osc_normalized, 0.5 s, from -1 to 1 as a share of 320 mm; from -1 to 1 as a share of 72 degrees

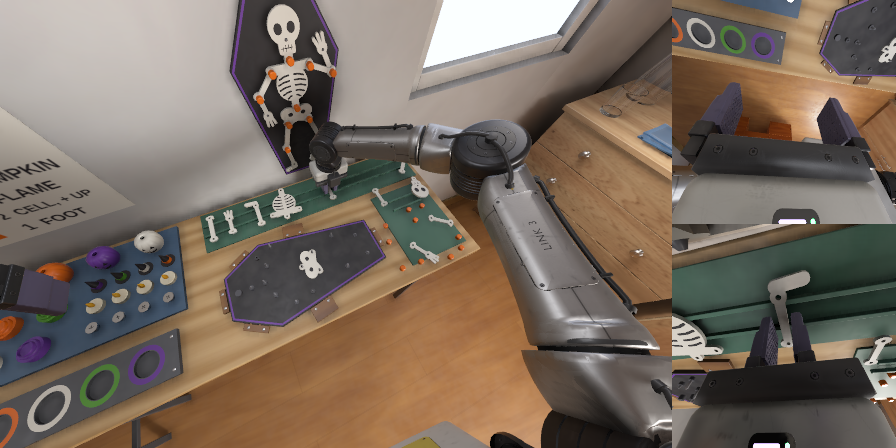R 650 -143 36, 7 1 -100, 10 -100 0, 20. L 372 319 319, 0 0 -100, 9 -100 0, 94. Camera 222 -21 583, 46 -16 -87, -32 -95 0

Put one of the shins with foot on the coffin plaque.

[-0.002, -0.002, -0.022, 0.000, 0.000, 0.000, 0.57, 0.000, 0.000, 0.000, 0.000, 0.000, 0.000, -1.00]
